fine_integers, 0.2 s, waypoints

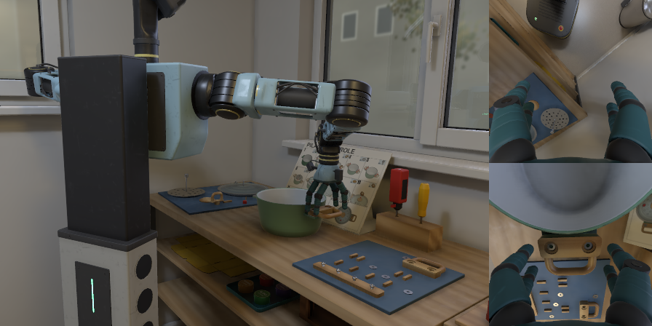R 384 -408 118, 0 0 -100, 86 -51 0, 105, tips 19 -61 131, 19 61 131, -19 61 131, -19 -60 131. L 350 286 289, -1 0 -100, -30 95 0, 112, tips 19 66 131, 19 -66 131, -19 -66 131, -19 66 131. Base. Camera -799 -678 446, 89 42 -16, 42 -91 1
38423,-40790,11791,-27313,-15471,-43,10526,1882,-6057,13085,1857,6089,13132,-1857,6084,13142,-1857,-6038,13104,34973,28618,28860,4804,-30973,-11,11170,1858,6610,13104,1857,-6607,13105,-1857,-6609,13104,-1857,6609,13104,0,0,0

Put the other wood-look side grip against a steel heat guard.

38280,-41031,14935,-29198,-11518,-36,10426,1880,-6083,13092,1857,6026,13130,-1857,6180,13133,-1857,-5984,13099,34952,28601,28871,4664,-31011,-9,11170,1858,6610,13104,1857,-6607,13105,-1857,-6608,13104,-1857,6614,13101,-14,-70,4
